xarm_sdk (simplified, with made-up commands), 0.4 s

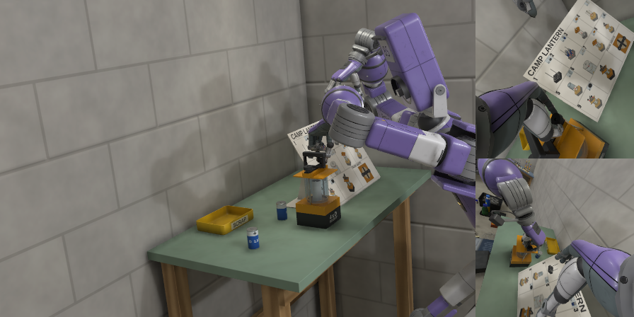R 302 -300 351, 0 0 -100, 94 34 0, 96, tips 15 -12 123, 21 106 124, 4 106 125, -13 107 122. L 414 -155 199, 14 9 -99, -50 87 1, 9, tips 15 -30 123, 16 -65 125, 7 -43 72, -10 -40 64. Base. Camera 592 1596 643, 5 -97 -23, -99 -3 -11
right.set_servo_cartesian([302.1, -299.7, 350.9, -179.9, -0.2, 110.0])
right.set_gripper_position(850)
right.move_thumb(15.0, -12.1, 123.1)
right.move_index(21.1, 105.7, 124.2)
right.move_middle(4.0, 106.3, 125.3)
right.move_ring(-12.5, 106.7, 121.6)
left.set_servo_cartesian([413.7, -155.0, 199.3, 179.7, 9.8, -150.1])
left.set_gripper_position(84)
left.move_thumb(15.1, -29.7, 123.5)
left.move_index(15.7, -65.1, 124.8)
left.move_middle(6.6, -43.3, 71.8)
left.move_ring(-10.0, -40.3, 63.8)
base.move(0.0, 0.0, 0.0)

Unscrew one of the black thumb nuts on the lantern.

right.set_servo_cartesian([302.0, -299.9, 350.9, -179.9, -0.2, 110.0])
right.move_thumb(14.9, -12.0, 123.1)
left.set_servo_cartesian([415.2, -155.1, 201.6, 179.7, 10.1, -101.9])
left.set_gripper_position(0)
left.move_thumb(16.4, -41.5, 120.3)
left.move_index(17.0, -52.8, 121.5)
left.move_middle(6.7, -43.4, 67.0)
left.move_ring(-10.0, -40.3, 59.4)
base.move(0.0, 0.1, 0.0)
